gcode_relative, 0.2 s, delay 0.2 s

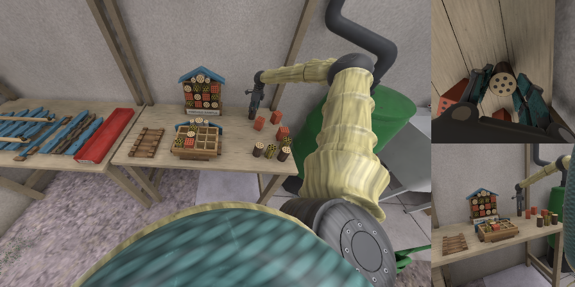R 798 -681 89, 0 0 -100, 54 -84 0, 50. Head -26 49. Camera 120 -35 736, 58 -28 -76, -44 -90 0

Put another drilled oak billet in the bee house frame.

G91 G1 X2.3 Y19.5 Z23.0 A0.2 B0.1 C1.0 S40.2
